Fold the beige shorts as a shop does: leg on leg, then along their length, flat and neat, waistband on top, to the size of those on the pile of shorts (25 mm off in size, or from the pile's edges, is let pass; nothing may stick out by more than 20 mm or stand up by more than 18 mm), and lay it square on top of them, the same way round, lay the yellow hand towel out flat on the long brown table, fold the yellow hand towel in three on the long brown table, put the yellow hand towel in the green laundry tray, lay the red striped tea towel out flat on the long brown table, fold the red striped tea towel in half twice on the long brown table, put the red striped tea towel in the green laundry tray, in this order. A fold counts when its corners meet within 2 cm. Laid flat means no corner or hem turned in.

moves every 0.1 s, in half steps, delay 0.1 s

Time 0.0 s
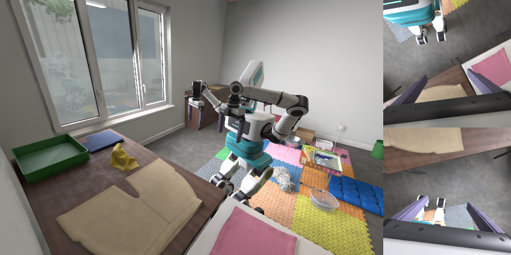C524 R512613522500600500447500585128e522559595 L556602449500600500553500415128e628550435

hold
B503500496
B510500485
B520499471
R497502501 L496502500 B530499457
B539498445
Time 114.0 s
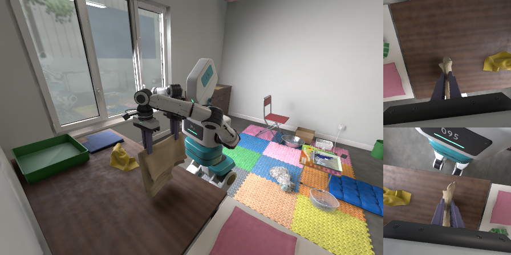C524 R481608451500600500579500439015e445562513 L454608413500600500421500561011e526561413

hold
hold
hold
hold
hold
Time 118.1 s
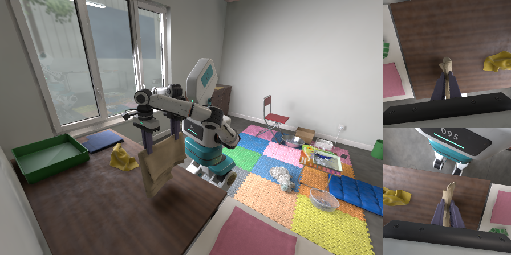C524 R482608451500600500579500439015e446562513 L454608413500600500421500561011e526561413

hold
R499500502
hold
hold
hold
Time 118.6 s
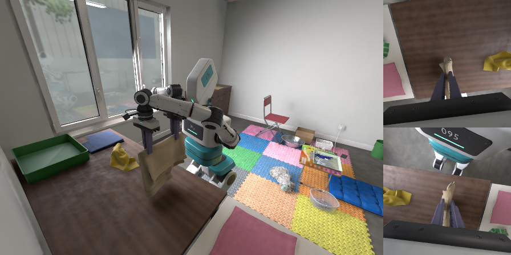C524 R481608451500600500579500439015e445562513 L454608413500600500421500561011e526561413

hold
hold
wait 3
R492498505502492501500 L500498500501492503500
R483498511503484503500e499490513 L503496499502484505500
R480496514502482505497e504482519 L505496498502480505500
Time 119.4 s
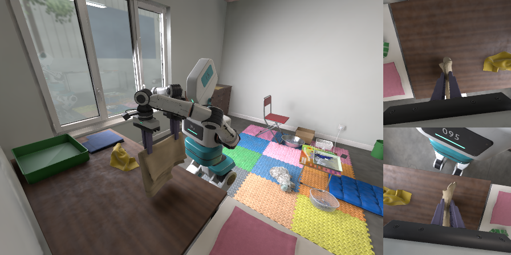C524 R481608451499600500581501441015e445562513 L453608413499600500419499559011e526561413

R482496514502480505497e501488515 L504496500503482503500
R480496514502482505497e499492513 L502496501505482504500
R478498513502484505497e499492513 L503498499504482506500
R480496514502484505497e499490513 L506498500502484505500
R480496512502482505497e499490513 L504496501502484505500
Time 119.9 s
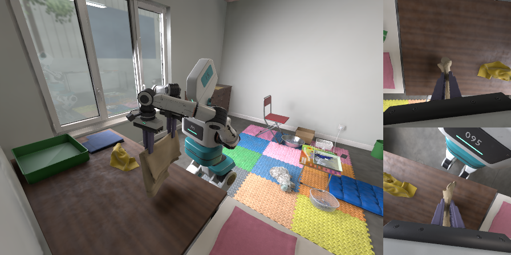C524 R475607455494600502589506456015e445559518 L454607413494600503410494544011e531560411

R479498511502482505497e501490513 L504496501502484505500
R479498511502484505497e501490515 L504496501502484505500
R480496512502484505497e501490515 L506496502502482505500
R479496511502484505497e501490515 L505496504502482505500
R479496511502484505497e501492515 L505498504500484504500
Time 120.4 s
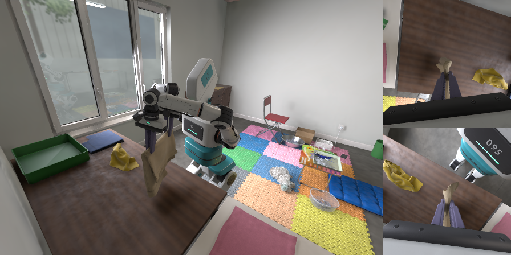C524 R469607458489599503595511471014e445556522 L456606414489599503405488529011e536558409

R479496509502484507497e501492515 L506498502500484506500
R477496508502484507500e500492517 L506496502500484506500
R477498508500482504497e497492518 L506496502502484505500
R477498508500482504500 L505496504502482505500
R477496508500484506500 L504496506500482506500
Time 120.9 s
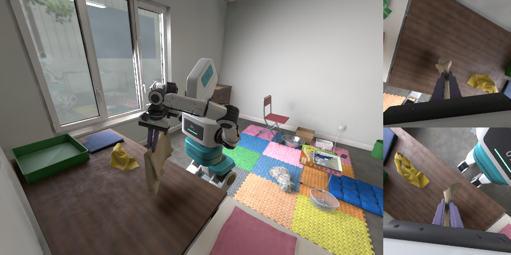C524 R462606461483599502598517489012e444554528 L457606414483598502402482511011e543556408

R479496509500484506500 L506496507500484506500
R480498507502484507497 L506496507500484506500
R478498507502484507500 L507498505500484504500
R478496507500484506500 L504498506500484504500
R476496506500484504500e493498519 L505498508500484506500
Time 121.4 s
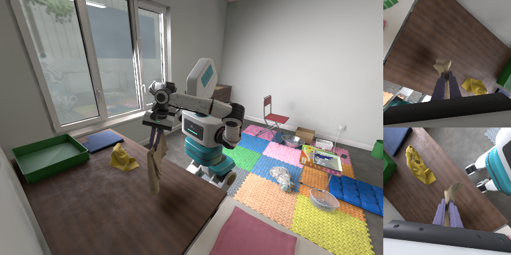C524 R457605463478597499597522503011e442555530 L459605416477597499403477497011e547555408

R478498507500482504500e497494520 L506496507500482506500
R479496505500482506500e498494523 L506496507500482506500
R479496505498484506500e498496521 L505496508499484504500
R479498505498484506500e495500519 L505496508499484504500
R477498504500484506500 L505498508498484506500
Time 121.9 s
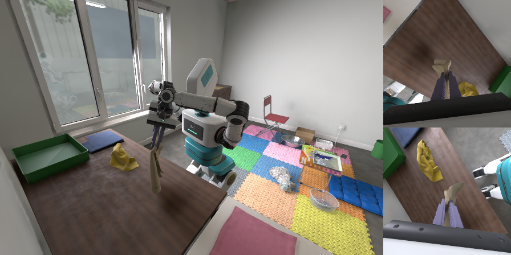C524 R451605464473596495594527518010e440554536 L460605418473596494406472482010e552552410

R478496502500484506500 L505498508498484506500e511498500
R480496503498484506500 L505496510498484506500e507500498
R480496503498484506500 L505496510498482506500
R480496503498484506500 L504496512498482506500
R478496500498482506500 L506496513499484504500
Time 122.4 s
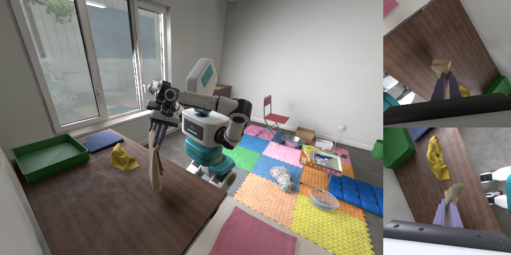C524 R445604465469595489589533533010e437555540 L461604421469594488412467467010e554551411

R478498500498482506500 L506498513499484504500e503496503
R480498501498484506500 L504498512498484506500e502498501
R480496501498484506500 L505498510498484506500e500496504
R478496500496484505500 L504496512496484505500
R481498499496484505500 L503496514496482505500
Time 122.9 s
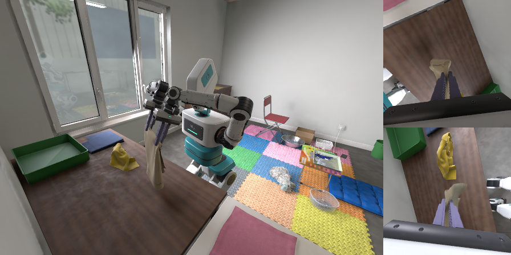C524 R439603465467593481580538546010e434558545 L462604424467592481420462454010e556549413

R481498499498484506500 L503496514497482503500
R481498499499484504500 L504498512499484504500
R487498499497490501500 L501500509
L501498503499498502500
hold
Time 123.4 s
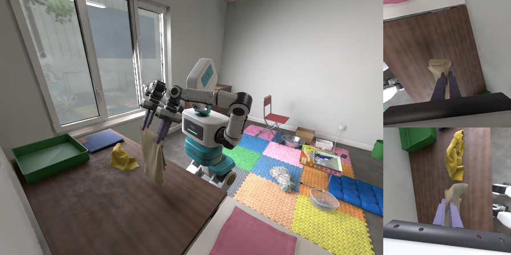C524 R434603465467591474572542555010e430561550 L463603428467591474428458445010e556546418

hold
L500500500
hold
hold
hold
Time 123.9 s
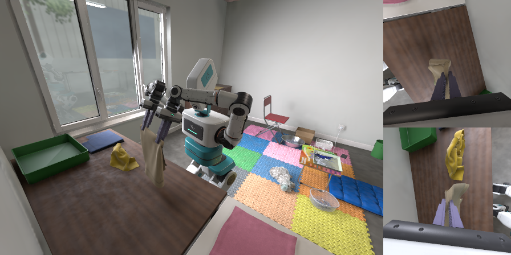C524 R434603465467591474572542555010e430561550 L463603428466590474428457445010e556546418

hold
hold
hold
hold
hold
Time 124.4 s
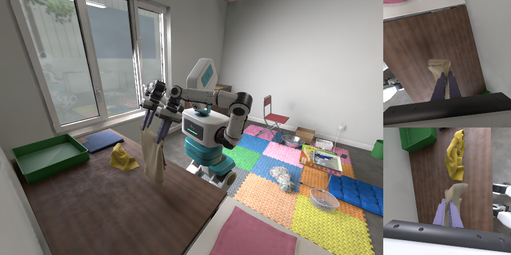C524 R434603465467591474572542555010e430561550 L463603428466590474428457445010e556546418

hold
hold
hold
hold
hold
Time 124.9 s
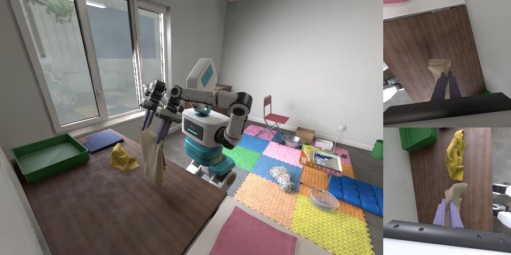C524 R434603465467591474572542555010e430561550 L463603428466590474428457445010e556546418

hold
hold
hold
hold
hold
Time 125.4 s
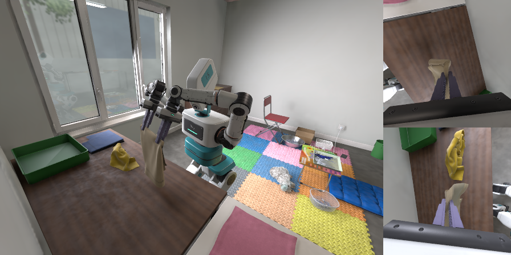C524 R434603465467591474572542555010e430561550 L463603428466590474428457445010e556546418

hold
hold
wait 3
B499500496
B498500490
B496500482
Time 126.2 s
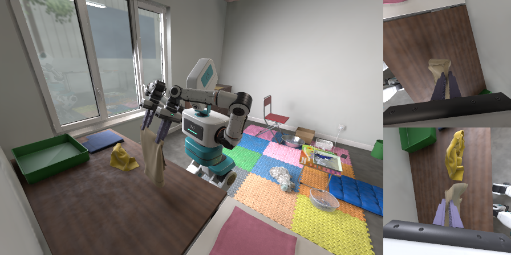C524 R434603465467591474573542555010e430561550 L462603428466591474428457445010e556546418

B494500475
R499498502 L499498502 B492500469
B491500462
B490501456
B489501450
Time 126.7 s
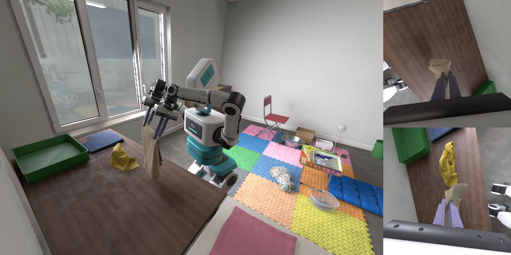C524 R432603480464591478578542546010e437561563 L456603440463591479422458454010e548546418

B487501445
R501500503 B486500440
B485501435
B484501431
L500500500 B483501427
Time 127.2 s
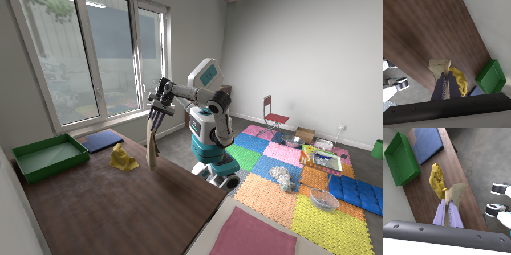C524 R434603509460591487587542527010e457561587 L448603464460591487414458473010e533546422

R501498503 B483501424
B482502422
B481502420
B481501418
R500498500502502501500 B481501417
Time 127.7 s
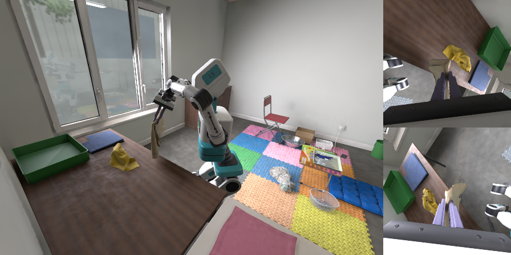C524 R446603544458591499591542500011e490561612 L445603497458591500409458500010e515546432

B481501417
B481502418
B482502419
B482501421
B482501423
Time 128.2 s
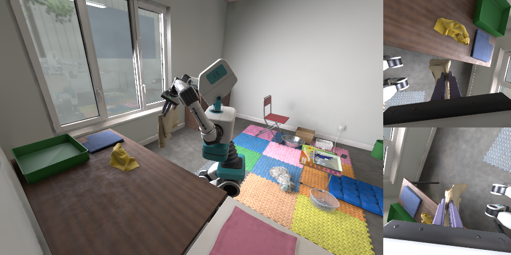C524 R468603576460591513586542471011e532561626 L454603531460591513414458528010e499546447

B483501425
B484501428
B484501433
B485501438
L501498498 B487501442
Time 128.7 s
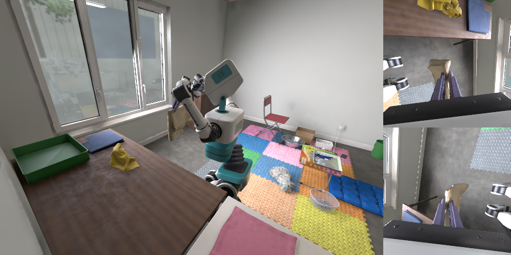C524 R496603597465591524575542449011e572561627 L470603558465591524425458551010e490546465

B488501447
B489500453
R501500498 B490500459
B492500465
B494500471
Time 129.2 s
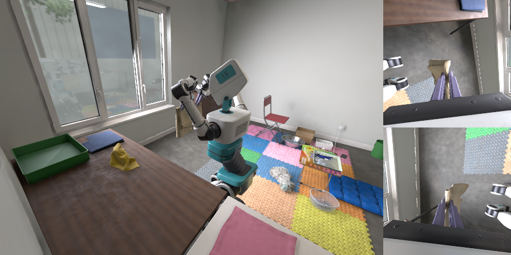C524 R517603606470591530564542436011e599561621 L484603572470590530436457564010e487546478

R498498499 L499500497 B495500478
R498498499500498500500 B497500485
L499498497 B498500493
B501500498
B505500500
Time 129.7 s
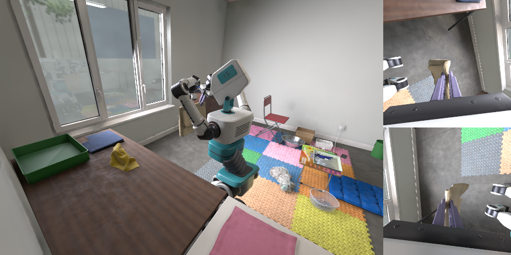C524 R524603608472591531561542432011e608561618 L489603576472590532440457567010e486546483

B511500500
B516500500
B522500500
B527500500
B533500500
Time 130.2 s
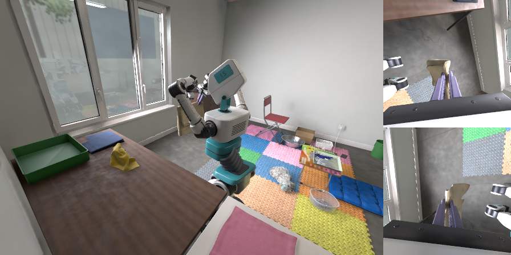C524 R518603614472591531561542433011e604561623 L484603583472590532440457567010e481546488

B538500500
B542500500
B546500500
R500500500 B551500501
B555500501
